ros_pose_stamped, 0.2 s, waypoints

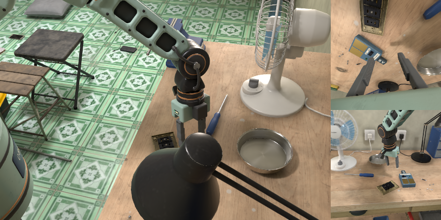R 587 -288 101, -10 -20 -98, 99 10 -12, 54. Camera 270 -782 775, 32 65 -69, 87 -49 -5
pose: {position: {x: 0.5869, y: -0.2880, z: 0.1008}, orientation: {x: 0.663, y: 0.740, z: -0.107, w: 0.030}}
gripper: {position: 0.0541}

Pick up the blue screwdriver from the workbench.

pose: {position: {x: 0.6385, y: -0.2576, z: 0.0765}, orientation: {x: 0.812, y: 0.582, z: 0.038, w: 0.022}}
